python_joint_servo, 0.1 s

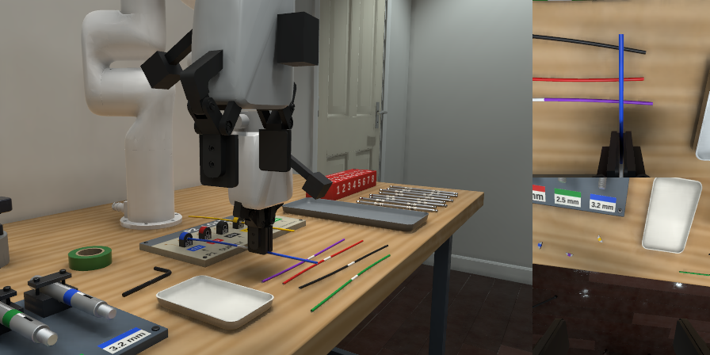R joints 27 13 8 107 -2 59 -145, 500 -38 987, 0 0 -100, 0 100 0, 89. L joints 62 1 -38 150 1 30 15, 395 179 855, 0 0 -100, -14 -99 0, 3. Camera 686 -372 1033, -45 88 -15, 89 45 0
right.servo_j([0.464, 0.232, 0.133, 1.874, -0.036, 1.038, -2.530])
right.gripper.move(0.089)
left.servo_j([1.087, 0.009, -0.664, 2.617, 0.014, 0.517, 0.270])
left.gripper.move(0.003)

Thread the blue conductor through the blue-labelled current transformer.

left.servo_j([1.074, -0.094, -0.646, 2.731, -0.119, 0.487, 0.393])
left.gripper.move(0.006)
